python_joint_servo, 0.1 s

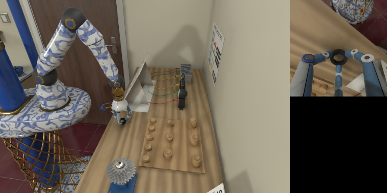R joints 10 34 9 128 -15 18 -74, 411 -15 855, 0 0 -100, 8 100 0, 37, tips 0 -26 146, 23 13 146, -24 14 146. Torso joints 585. Base. Camera 572 -838 1553, -2 84 -55, 100 0 -3
arm.servo_j([0.175, 0.597, 0.149, 2.241, -0.267, 0.320, -1.286])
arm.gripper.move(0.037)
arm.move_thumb(0.000, -0.026, 0.146)
arm.move_index(0.023, 0.013, 0.146)
arm.move_middle(-0.024, 0.014, 0.146)
torso.move(0.585)
base.move(0.000, 0.000, 0.000)

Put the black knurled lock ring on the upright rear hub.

arm.servo_j([0.212, 0.523, 0.189, 2.248, -0.247, 0.391, -1.308])
arm.gripper.move(0.022)
arm.move_thumb(0.000, -0.005, 0.137)
arm.move_index(-0.002, -0.001, 0.132)
arm.move_middle(0.002, -0.002, 0.132)
